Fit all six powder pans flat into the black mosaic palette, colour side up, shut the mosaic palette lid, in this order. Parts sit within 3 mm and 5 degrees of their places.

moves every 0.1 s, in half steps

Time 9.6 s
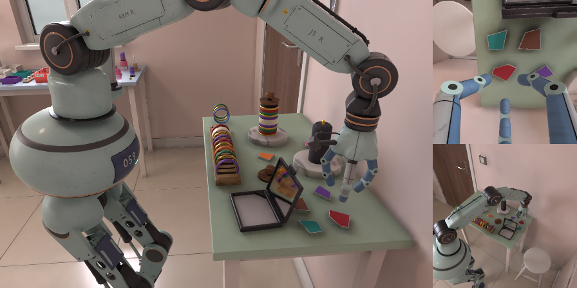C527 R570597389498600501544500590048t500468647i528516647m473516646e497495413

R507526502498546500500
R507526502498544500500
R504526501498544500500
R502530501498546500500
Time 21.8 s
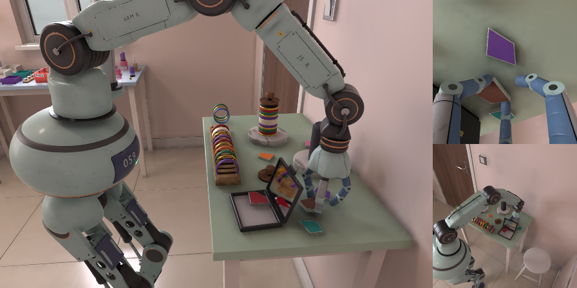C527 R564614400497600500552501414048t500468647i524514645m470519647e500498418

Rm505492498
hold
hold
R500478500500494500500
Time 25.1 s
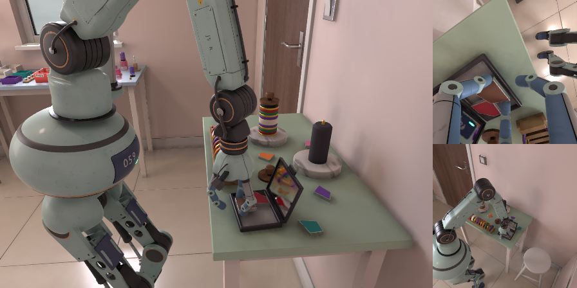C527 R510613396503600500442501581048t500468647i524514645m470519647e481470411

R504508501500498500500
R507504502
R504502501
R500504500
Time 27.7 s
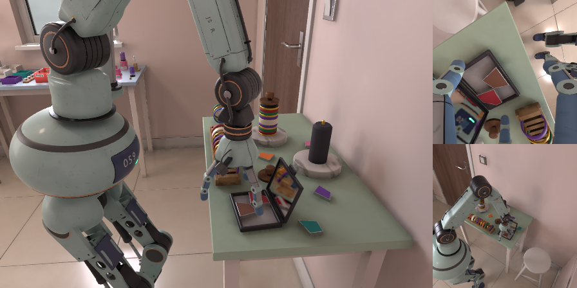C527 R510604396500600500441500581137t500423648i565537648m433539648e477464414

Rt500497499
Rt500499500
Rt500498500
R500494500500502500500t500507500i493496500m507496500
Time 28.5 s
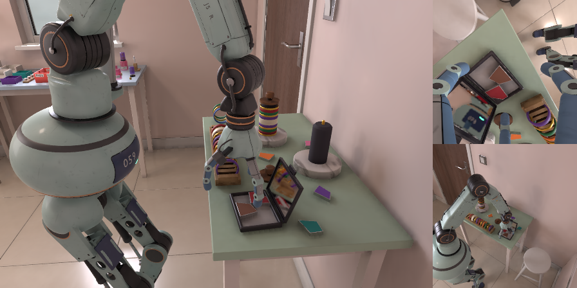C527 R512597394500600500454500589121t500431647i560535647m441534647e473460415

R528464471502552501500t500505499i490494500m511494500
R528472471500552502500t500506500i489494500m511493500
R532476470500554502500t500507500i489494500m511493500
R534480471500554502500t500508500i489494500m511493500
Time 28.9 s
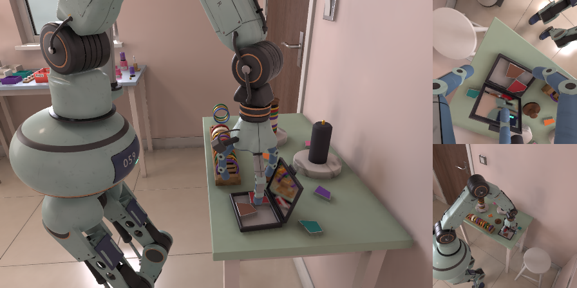C527 R518590387499600502493498600097t500439647i547528646m454527646e472460413

R535484473500552502500t500508500i489494499m511494497
R535488473502552501500t500508500i490494494m511494492
R538492477502554501500t500509500i490494491m512493487
R540492478500554502500t500509500i490494488m505497494
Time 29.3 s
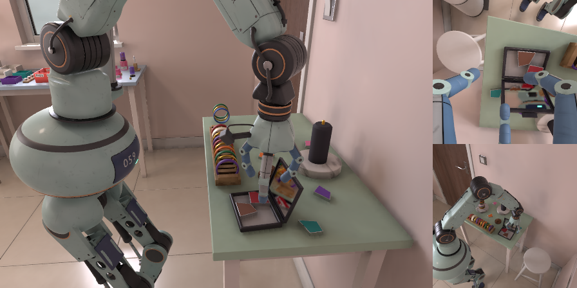C527 R526587382499600504533497594069t500449647i534520641m468518639e475464410

R539494482500552502500t500512495i496497494m503498494
R539496484500552502500t500512491i496498495m502499497
R540500488500552502500t500512489
R543500490500554502500t500509494i497498498m502499499
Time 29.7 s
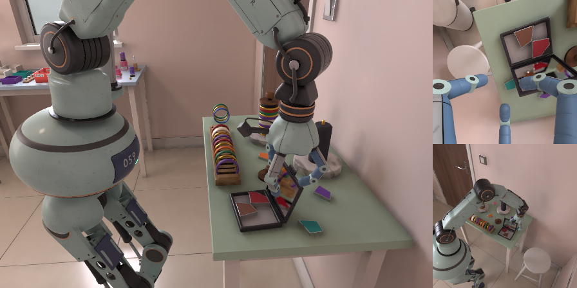C527 R535586378498600505568497574051t500464638i528516634m472516633e479469408

R541504492501552504500t500499501i500500499m500500499
R543510492501554504500t500500499
R543520492499552502500t500501497i499499499m501499499
R541530492500552502500t500503498i496497498m504498498
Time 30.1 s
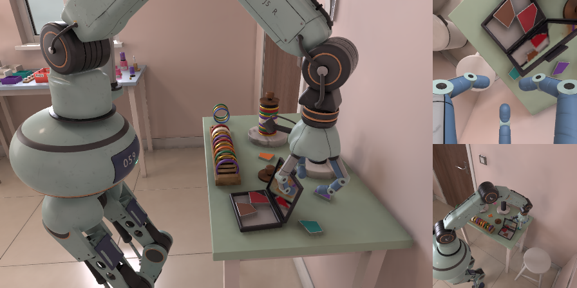C527 R543587377498600507589499545049t500466637i527516633m473516632e484476406

R535542492501552504500t500501499i501500500m500500501
R527550493501550504500t500500499i501501501m499501501
R522556499501550504500t500501497
R519558504501548504500t500501498
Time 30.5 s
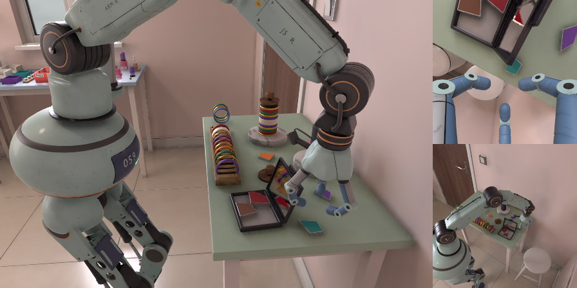C527 R551599375497600509600503503047t500468634i527516633m473516633e490488404

R516560508499544502500
R513560511499538502500
R508548508500524502500
R503534505500512500500
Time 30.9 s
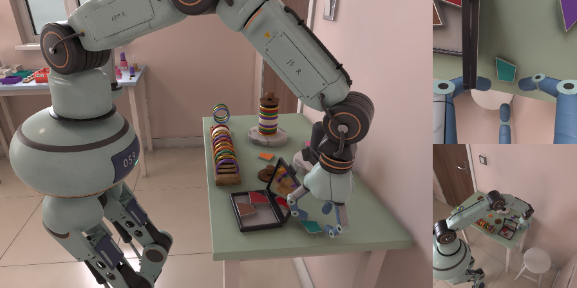C527 R554610377497600509597505478046t500469633i527516633m473516633e494497403

R500516502
hold
R500500500
hold
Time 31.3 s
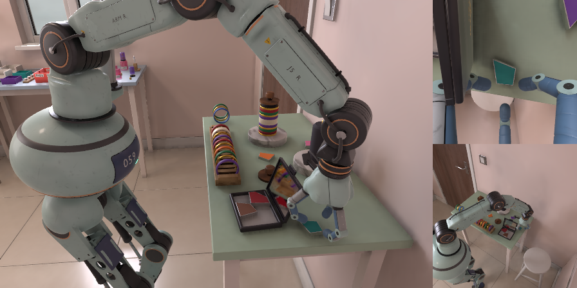C527 R554613378497600509597505474047t500469633i527516633m473516633e494498403

R500506500
R500520498500502500500
R501532498
R501530498
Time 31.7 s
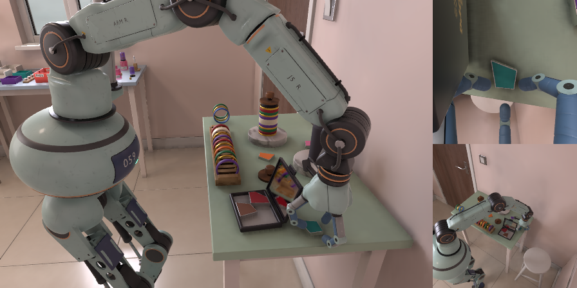C527 R554618377497600509596505474047t500469633i527516633m473516633e495502402

R500522500
R500510500
hold
hold
Rt500504500i496497500m504497500
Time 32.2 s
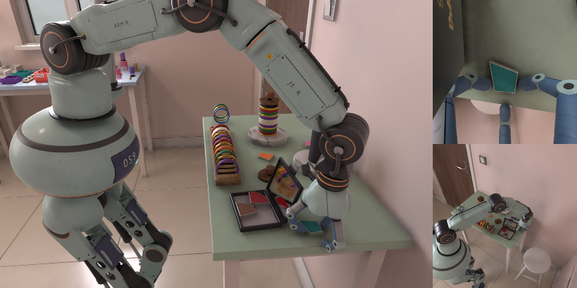C527 R554620377497600509596505474046t500469633i527516633m473516633e496504402

hold
Ri495497500m504497500
Rt500506500i495497500m505498500
Rt500502499i498499499m502499499
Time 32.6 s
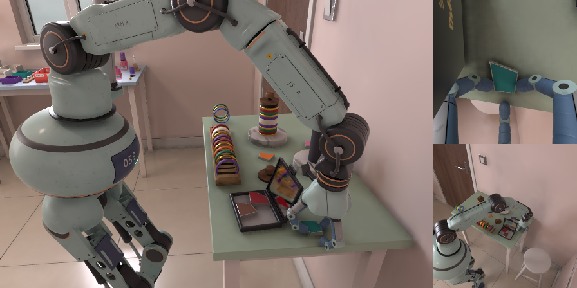C527 R554620377498600509596505474038t500472633i523514633m477513633e496504402

R500502500t500504498i496497497m503498498
hold
Rt500504498i495495497m503498499
hold
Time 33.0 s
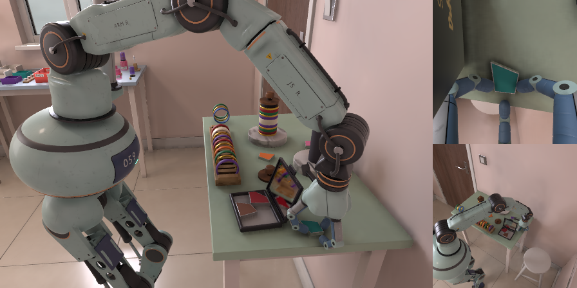C527 R554620377497600509596505474034t500473633i522515633m481511631e496504402

hold
hold
R494482491498510500500
R485464479498524500500
R463462457498546500500
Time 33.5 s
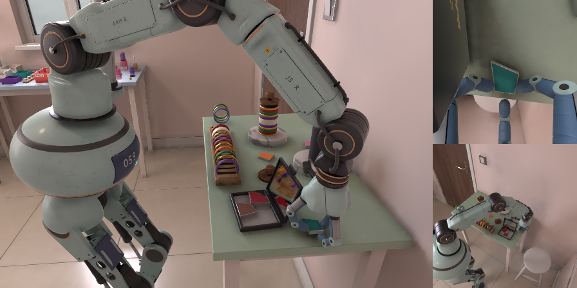C527 R553616375498600509594505465033t500473633i522515633m482510631e494500401

R441474442498564500500
R424480448496576501500
R414484467496584501500
R413488496498586499500
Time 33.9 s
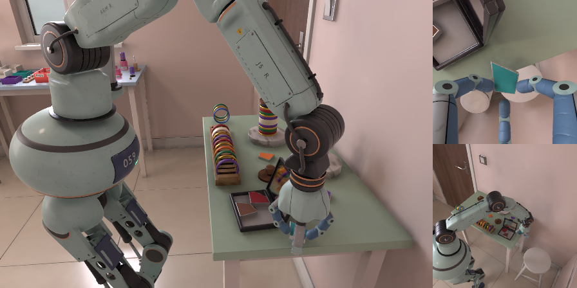C527 R537612365503600507561504421033t500473633i522515633m482510631e486488396

R413492525500586498500i497494498
R422496554500582498500
R431502574502578500500
R443504581502566500500
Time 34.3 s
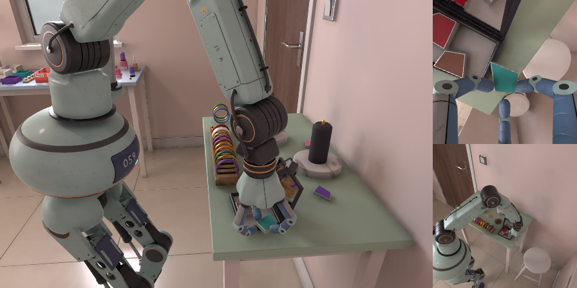C527 R520611374508600503503503400034t500473633i523515633m482510631e479475400

R458506574502550500500
R476518545502530500500
R490528519502514501500
R497520503502504501500
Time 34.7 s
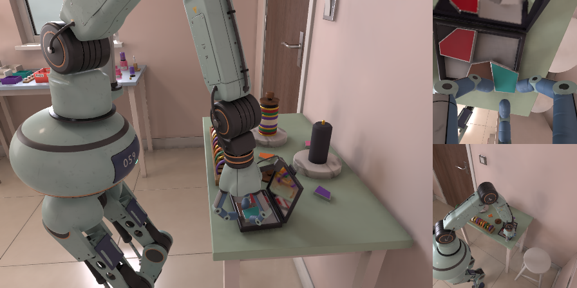C527 R514615385509600502477504403034t500473633i523514633m482510631e480473404

R500506500
hold
hold
R502506500500502498500
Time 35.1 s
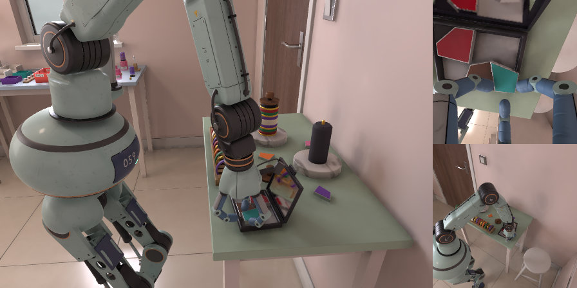C527 R514615385509600503477505403034t500473633i523514633m482510631e480474404

R500510500
R497508503500502500500
R496504507
R498504507
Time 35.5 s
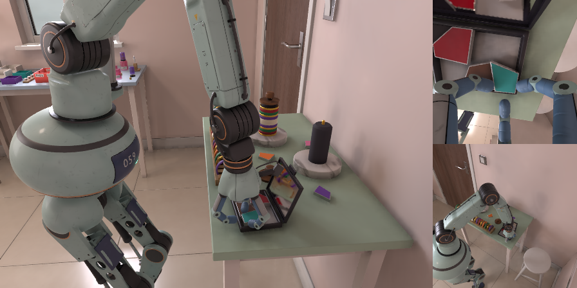C527 R514617386509600502475505403034t500473633i523514633m482510631e481475403

R499504504
hold
hold
hold
R500500498t500502499i498497499
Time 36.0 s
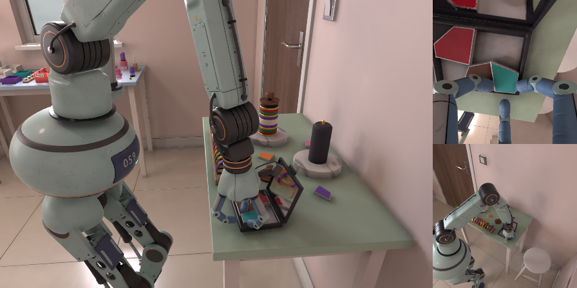C527 R514617386509600502475505403034t500473633i523515633m482510631e481475404

R499500496t500499500i499500500
Rt500498500i502501500m498501500
Rt500495500i504502500m496502500
Rt500495500i505502500m492505501
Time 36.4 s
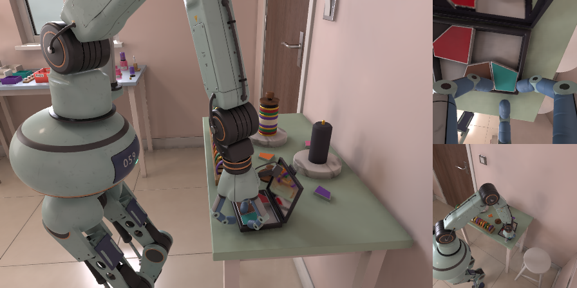C527 R513617386509600502475505403035t500472633i523515633m481510631e481475403

Rt500497500
R500496500m495503501
R500478500i501500499m497502501
R503456503
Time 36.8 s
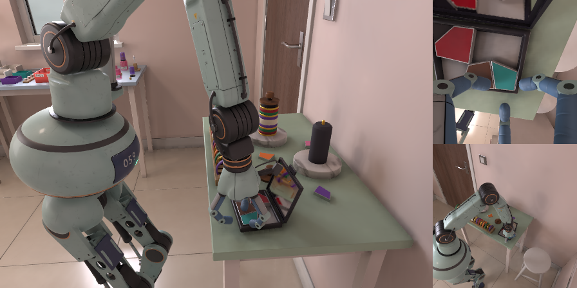C527 R513617386509600502475505403046t500468633i527517633m474515632e480473404

R516432517
R535416533500498500500
R553418549
R566430560
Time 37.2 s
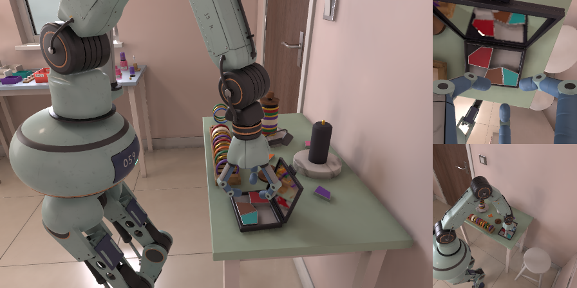C527 R520599393510599502476505403047t500468633i528516632m473515632e475463413

R576440566501508504500i500499500
R584450566500516508500
R595476562498526511500
R603500553498532511500
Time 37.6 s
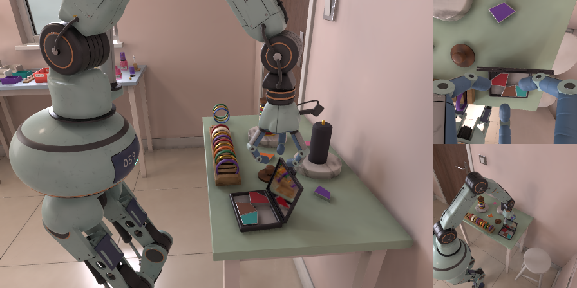C527 R538589407505600501465502406047t500468633i528516632m473516632e479463423

R608520540500524508500
R610532523499512504500
R604550506500498500500
R593564492500486498500
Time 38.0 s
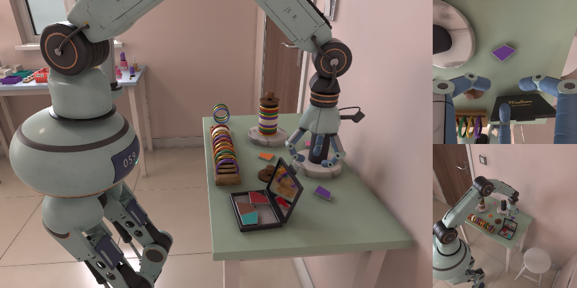C527 R562595413499600500456500410047t500468633i528516632m473516632e494481425

R565574488500484498500
R539576491501486498500
R517560494
R505540497500496498500
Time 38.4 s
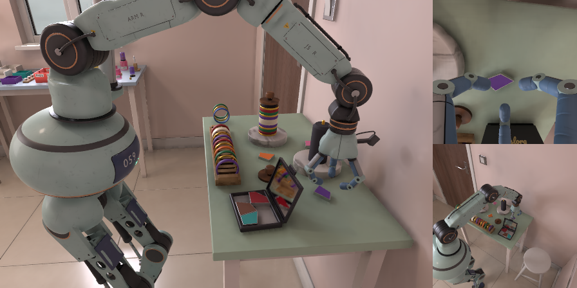C527 R572610411500600500465500406047t500468633i528516632m473516632e502499424

R500520498
hold
hold
hold
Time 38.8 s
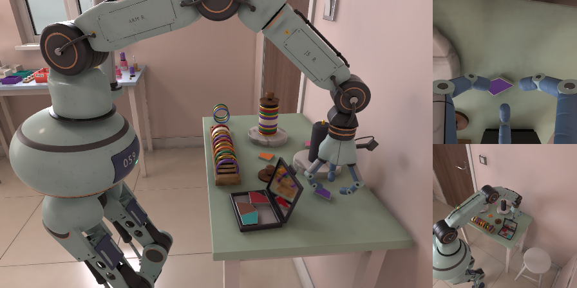C527 R572613411500600500465500406047t500468633i528516632m473516632e502500424

R499520502500502500500
R497536503
R496536501
R500524500
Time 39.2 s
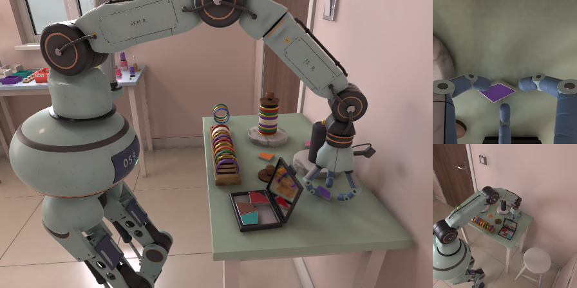C527 R571618411500600500465500406047t500468633i528516632m473516632e503504424

R500512500
R500504500
hold
hold
Rt500510500i491495500m504498500
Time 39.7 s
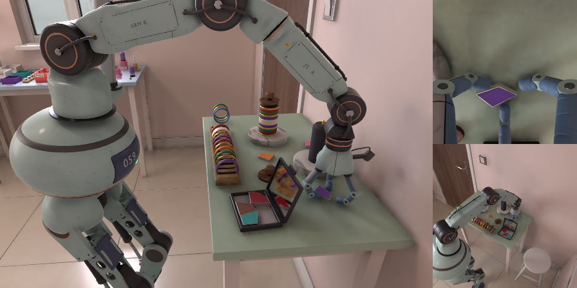C527 R571620411500600500465500406047t500468633i527515632m473515632e504505424

hold
Ri496498500m504498500
Ri496498500m504498500
Rt500500499i498499499m502498499
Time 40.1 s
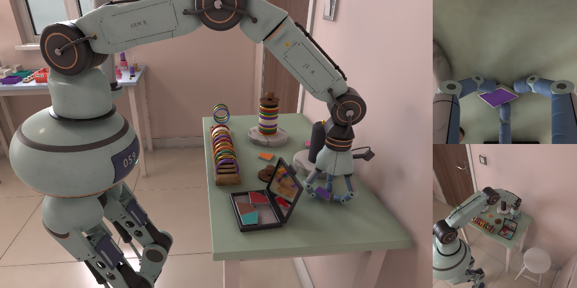C527 R571620411500600500465500406034t500477633i520511633m476515633e504505424

R500500500t500501498i496498498m504497498
hold
Rt500503498i497499499m504496498
hold
hold
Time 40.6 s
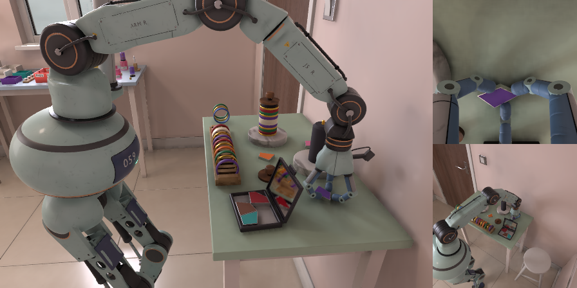C527 R571620411500600500465500406031t500476633i516510631m477515633e504505424

R498476500502496500500
R496450499502486500500
R489428497500462500500
R480420494500436500500
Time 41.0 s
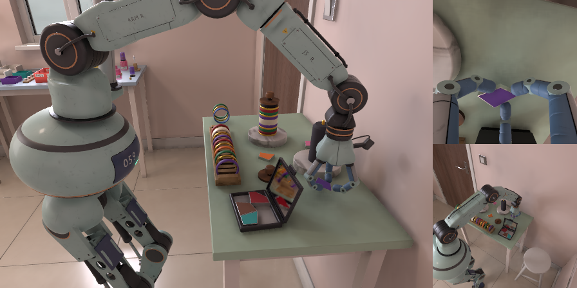C527 R570610411500600500478500402030t500476633i516510631m477515633e501497424

R475422492500420500500
R471434489500414502500
R466442488500410502500
R464444488500408502500
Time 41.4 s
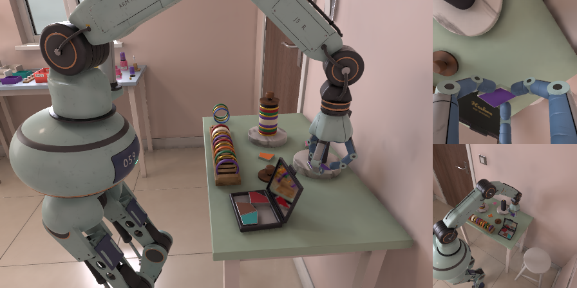C527 R564595408501600500541500409030t500476633i516510631m477515633e494483423

R462448488500408502500
R460454489500410502500m503495498
R456460486500410502500
R453470485500410502500
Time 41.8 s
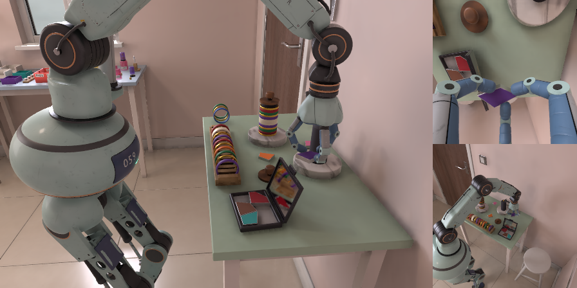C527 R555585406500600500590500456031t500476633i516510631m477514633e487472423

R453484485500410500500
R454494486502410500500
R452500487500408502500
R452502487500410502500
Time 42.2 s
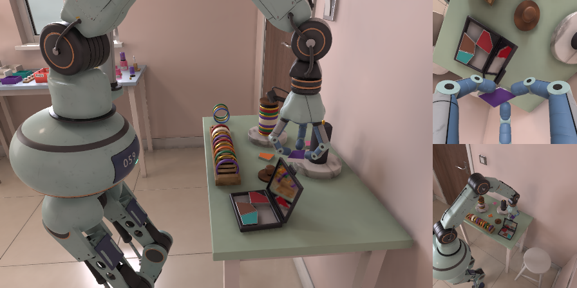C527 R544583403500600500597499523031t500476633i516510631m477514633e480465422

R449504485500410502500
R447506484500410500500
R449522485500410500500
R452540487500408500500
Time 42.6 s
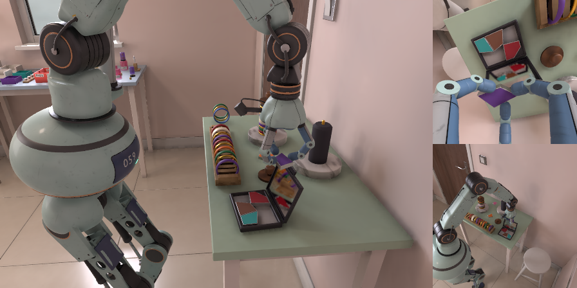C527 R534584400501600500568499574031t500476633i516510631m477514633e476461420

R456548488500410502500
R460552489500410502500
R471558491500410500500
R480568493500412500500
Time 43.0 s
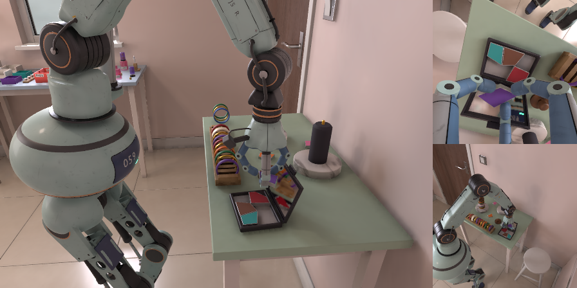C527 R524597397500600500497500600031t500476633i516510631m477514633e478464417

R495576497500432500500
R504578499500452500500
R506564501500472500500
R504540499500490498500
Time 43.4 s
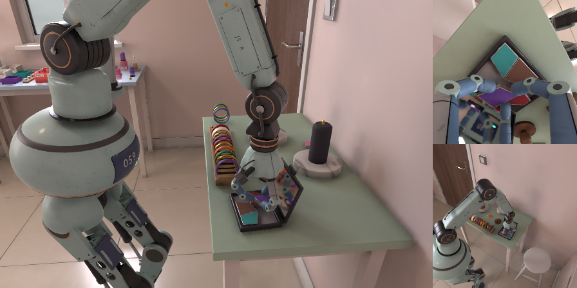C527 R524613396499600500459499591031t500476633i516510631m477514633e486475413

R500520500500498498500
hold
hold
hold
R502504501500498500500
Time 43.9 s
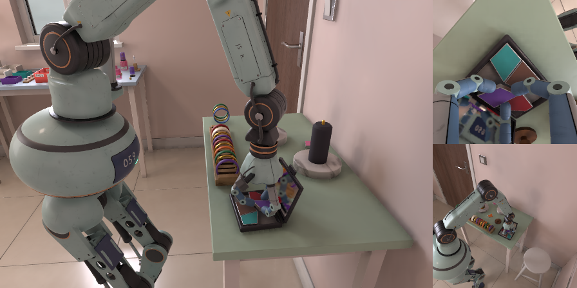C527 R524615396500600500458500591031t500476633i516510631m477514633e487477413

R500508502
R497506505
R491502506
R493502506
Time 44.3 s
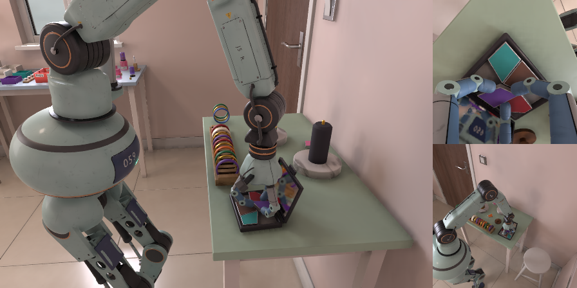C527 R524617397500600500457500590031t500476633i516510631m477514633e488477413

hold
R500502500
hold
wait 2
Rt500502500m502497499
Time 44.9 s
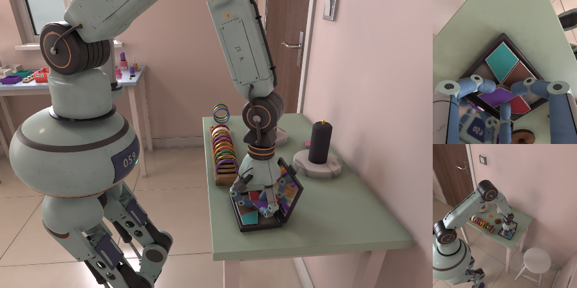C527 R524617397500600500457500590031t500476633i516510631m477514633e488477413

Rt500499500m501500500
Rt500498500i502501500m498501500
Rt500495499i504502500m496502500
Rt500494500i509505501
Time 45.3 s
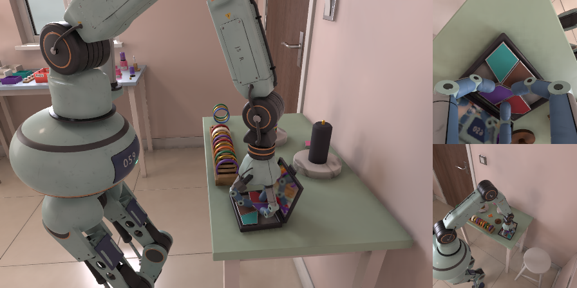C527 R524617397500600500457500590034t500474633i517510631m476515633e488477413

Rm498501500
Rt500498500i506503501
Ri503502501
Ri502501501m500499500
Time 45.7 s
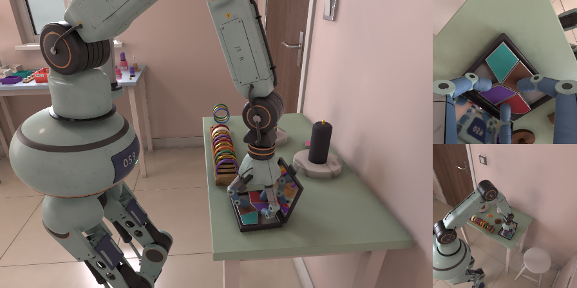C527 R524617397500600500457500590045t500469632i526515632m474516633e488477413

hold
hold
R500478502502498500500
R498454511502492500500
R493440541500480500500
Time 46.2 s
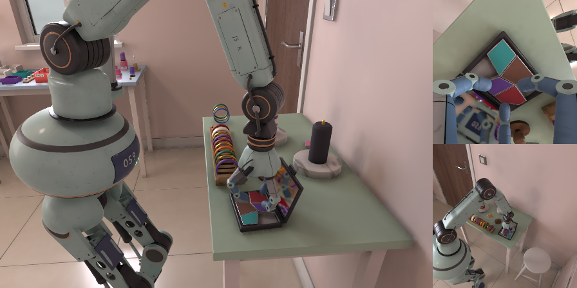C527 R523611399500600501453499588045t500469632i526515633m474515633e485474414

R490438577500466500500
R489448601500456500500
R494464611500454500500
R503480615500454500500
